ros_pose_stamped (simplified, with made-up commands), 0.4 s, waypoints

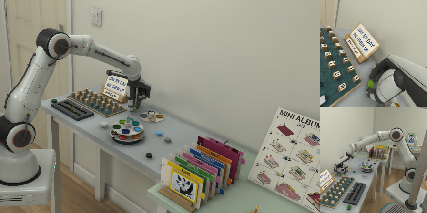R 552 457 829, 0 0 -100, 42 91 0, 31, tips 21 40 177, 34 93 178, 9 92 178, -14 57 94, -30 56 84. Base. Camera 333 -1245 1595, 19 90 -40, 98 -17 8
pose: {position: {x: 0.5518, y: 0.4566, z: 0.8288}, orientation: {x: 0.216, y: 0.976, z: -0.001, w: 0.001}}
gripper: {position: 0.0310}
thumb: {thumb_x: 0.0214, thumb_y: 0.0399, thumb_z: 0.1766}
index: {index_x: 0.0339, index_y: 0.0927, index_z: 0.1782}
middle: {middle_x: 0.0090, middle_y: 0.0916, middle_z: 0.1780}
ring: {ring_x: -0.0140, ring_y: 0.0572, ring_z: 0.0938}
little: {little_x: -0.0303, little_y: 0.0555, little_z: 0.0845}
base: {forward: 0.0000, left: 0.0000, turn_left: 0.000}

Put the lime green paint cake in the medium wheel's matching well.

pose: {position: {x: 0.5515, y: 0.4568, z: 0.8246}, orientation: {x: 0.217, y: 0.976, z: 0.000, w: 0.001}}
gripper: {position: 0.0166}
thumb: {thumb_x: 0.0215, thumb_y: 0.0462, thumb_z: 0.1766}
index: {index_x: 0.0340, index_y: 0.0829, index_z: 0.1782}
middle: {middle_x: 0.0089, middle_y: 0.0834, middle_z: 0.1779}
ring: {ring_x: -0.0140, ring_y: 0.0573, ring_z: 0.0934}
little: {little_x: -0.0296, little_y: 0.0557, little_z: 0.0841}
